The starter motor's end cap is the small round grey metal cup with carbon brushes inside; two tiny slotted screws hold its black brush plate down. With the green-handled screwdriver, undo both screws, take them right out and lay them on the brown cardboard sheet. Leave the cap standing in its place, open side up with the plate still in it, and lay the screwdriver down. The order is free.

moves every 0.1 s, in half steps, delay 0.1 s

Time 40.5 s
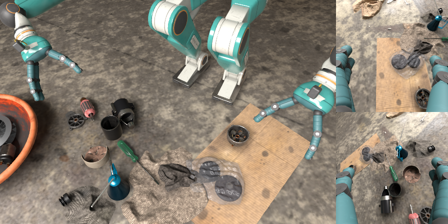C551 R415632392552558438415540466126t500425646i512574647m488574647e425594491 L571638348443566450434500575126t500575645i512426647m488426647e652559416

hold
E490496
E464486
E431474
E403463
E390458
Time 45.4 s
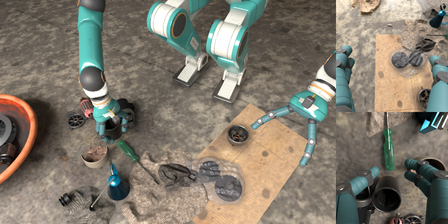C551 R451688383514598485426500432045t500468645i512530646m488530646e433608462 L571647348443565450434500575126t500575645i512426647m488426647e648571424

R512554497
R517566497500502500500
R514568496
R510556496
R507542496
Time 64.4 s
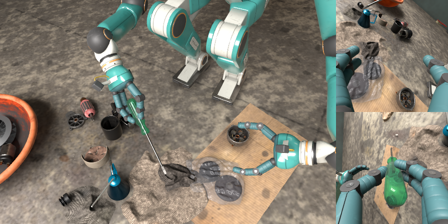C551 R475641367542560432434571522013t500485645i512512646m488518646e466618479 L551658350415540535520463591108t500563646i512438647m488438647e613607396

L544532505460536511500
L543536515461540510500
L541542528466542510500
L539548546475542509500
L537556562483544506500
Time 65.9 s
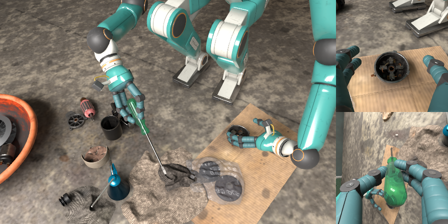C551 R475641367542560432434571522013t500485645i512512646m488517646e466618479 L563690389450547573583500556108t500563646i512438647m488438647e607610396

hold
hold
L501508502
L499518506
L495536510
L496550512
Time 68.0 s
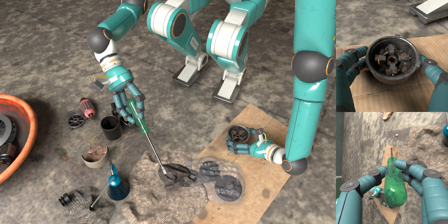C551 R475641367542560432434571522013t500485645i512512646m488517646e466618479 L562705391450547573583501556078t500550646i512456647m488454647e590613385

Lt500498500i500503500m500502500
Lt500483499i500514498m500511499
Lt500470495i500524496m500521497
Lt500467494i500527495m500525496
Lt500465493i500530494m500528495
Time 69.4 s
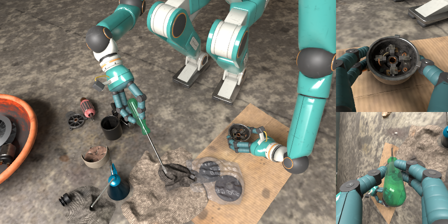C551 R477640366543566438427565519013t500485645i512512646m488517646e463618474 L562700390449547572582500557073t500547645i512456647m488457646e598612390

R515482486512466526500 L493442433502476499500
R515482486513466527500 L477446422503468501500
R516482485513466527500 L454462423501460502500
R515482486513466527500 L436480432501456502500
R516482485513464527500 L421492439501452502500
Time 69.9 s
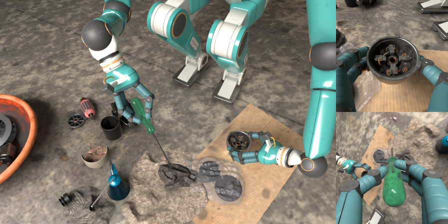C551 R481635363539584462409541495013t500485645i512512646m488517646e452614456 L550689368427547550557500582073t500547645i512456647m488457646e603611393

R516482485513464527500i500481491 L413496444500452500500
R518482487513466527500 L409498453500454500500
R518482487513466527500 L403500459498454501500
R519482485513466527500 L399504471498456501500
R519482485514464529500e491456423 L394506486500460500500
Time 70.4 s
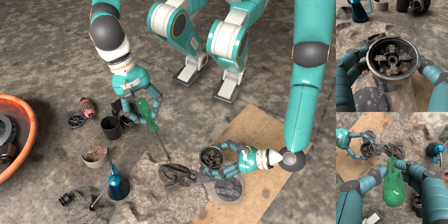C551 R486632360526595481407520471013t500485645i512512646m488517646e448606435 L527689357414547519522500598073t500547645i512456647m488457646e593616402

R519482485513464527500e481446422 L392508502500464500500
R516484485513466527500e478438424 L393510513500468500500
R516494488512468526500e481436429 L404510516500474500500
R516504488512472523500e490442440 L418508516498478501500
R511524491508480516500e503466463 L444506512499484498500
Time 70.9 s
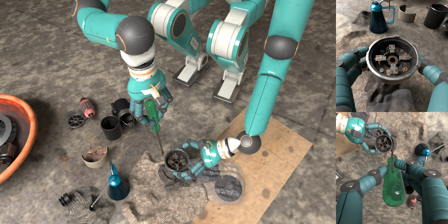C551 R490630356502600498418501442013t500485645i512511646m488517646e444590416 L498692359412547493492500600073t500547645i512457647m488457646e577618414

R508540495504486510500 L465504508499490498500
R504538500502492503500 L483500503
R502526499 L495500503
R500514500500500500500
hold
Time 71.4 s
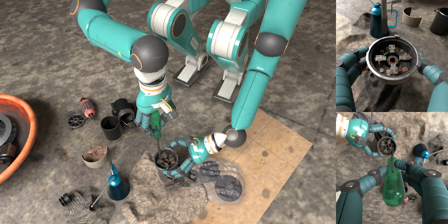C551 R491638356499600500421500438013t500485645i512511646m488517646e446590415 L495693359412547490489500599073t500547645i512456647m488457646e574618416

hold
hold
R492502503500494496500
R482508509501484490500
R469514515501470483500 L500500500498500501500
R459518517501460478500
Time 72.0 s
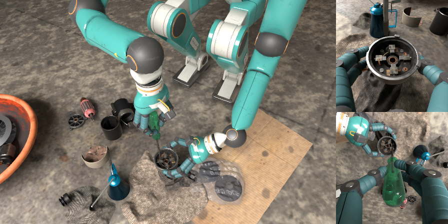C551 R489639357504600501427504432013t500485645i512511646m488517646e441591418 L495693359412547491490501599073t500547645i512456647m488457646e574618416

R453520520501458476500 L500500500499500503500
R458520520502460477500
R474522512500474486500 L500498500498500501500
R490522504
R498514501 L500500500498500501500
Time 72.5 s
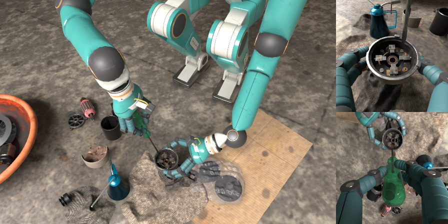C551 R480645361521598505453515413013t500485645i512511646m488517646e432592425 L495693360412546490490502599073t500547645i512456647m488457646e574618416

R498504501500500500500
R500500500
hold
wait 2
R500502500i500482492m500471484
R500506500501502502500
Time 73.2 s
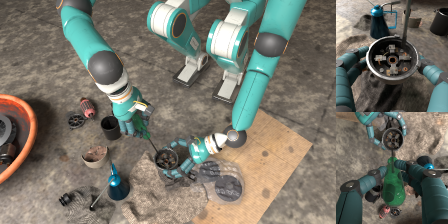C551 R479646361521598505453515413013t500485645i512511646m488517646e433592425 L495693359411545490490502599073t500547645i512456647m488457646e573618416

R503508501
R503506501500502500500
R500504500
hold
hold
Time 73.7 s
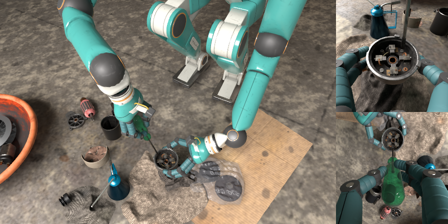C551 R480648361521598505452515413013t500484645i512511646m488517646e433592425 L495693359411545490490502599073t500547645i512456647m488457646e573618416

hold
R499502498
R501504497501500497500
R501504497
R500506500
R500504500
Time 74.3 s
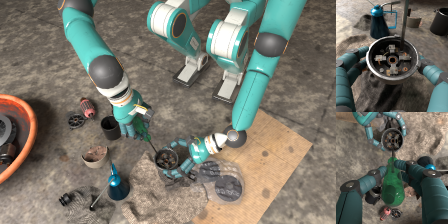C551 R479649361522597505452515414013t500484645i512511646m488517646e434592425 L495693359411545490490502599073t500547645i512457647m488457646e573618416

hold
hold
R503502501499494503500
R508502502497492507500
R522502505498502515500
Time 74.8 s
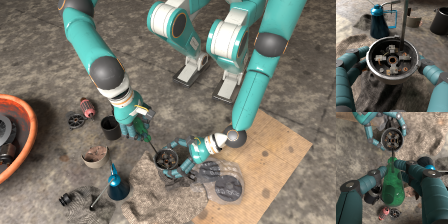C551 R480649361520598505455514412013t500484645i512511646m488517646e434592425 L495693360412546490490502599073t500547645i512457647m488457646e573618416

R536500508498514523500
R545502507496508524500e531500478
R542504507496494524500
R525504506498478515500
R509504504499468506500
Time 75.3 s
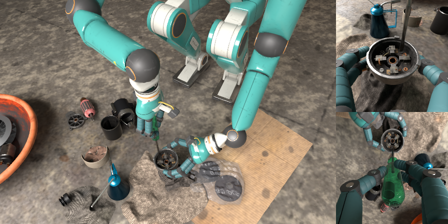C551 R489649363501600502458502409013t500484645i512511645m488516645e441592420 L495693360412546490490502599073t500547645i512457647m488457646e573618416

R499506503500462500500
R498506501500464500500
R498504501500478500500
R498504501500492500500
hold
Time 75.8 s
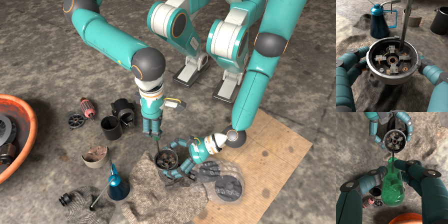C551 R489649363501600501478501403013t500484645i512511646m488516645e440590418 L495693359412546490490502599073t500547645i512457647m488457646e573618416

hold
R498498501
R498490501
R498474501
R499460498
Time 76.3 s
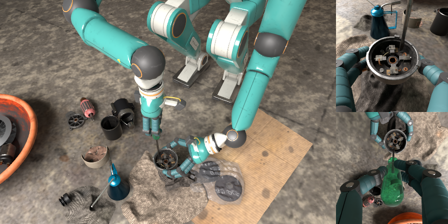C551 R489645363501600501478502402013t500484645i512511646m488516645e439590418 L495692359411545490490502599073t500547645i512457647m488457646e573618416

R499452498
R500454500
R500466500
R500478500
R500490500
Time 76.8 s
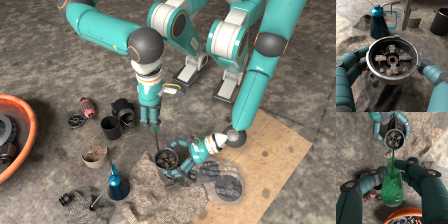C551 R489636363501600501478501402013t500484645i512511646m488516645e438587416 L495693359411545490490502599073t500547645i512457647m488457646e573618416

hold
hold
R492506498502506496500e492498503 L500500500499500503500
R482514497504514491500
R468522494505524482500 L500500500499500503500
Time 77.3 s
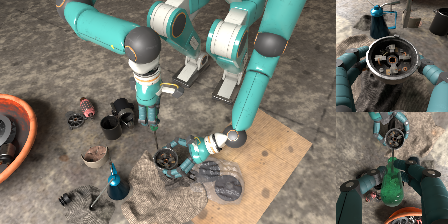C551 R487637363504600503473504404013t500484645i512511646m488516645e436587417 L495693359411544490490502599073t500547645i512457647m488457646e573618416

R461528494508530479500 L502500499500500504500
R459532495506532480500 L502500499500500504500
R466534495505526482500t500528486i500483493m500472485 L500500500500500504500
R479530497502516489500 L501502502499500503500
R494524499 L500502500498500504500
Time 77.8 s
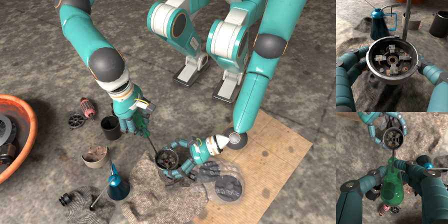C551 R479646361522597506453516413013t500484645i512511646m488516645e432591425 L496693359409541490490502599073t500547645i512457647m488457646e572618414

R500514500
hold
L497494499501500502500
hold
R501502502
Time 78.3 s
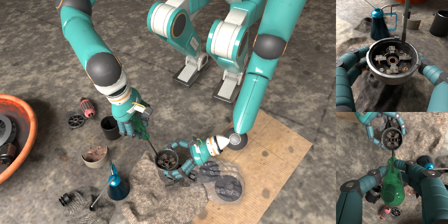C551 R479647361522597505452515414013t500484645i512511646m488516645e432592425 L496693360409540489490503599073t500547645i512457647m488457646e572618414

R501498502
R501494502
R503494501
R504496500
R506500498
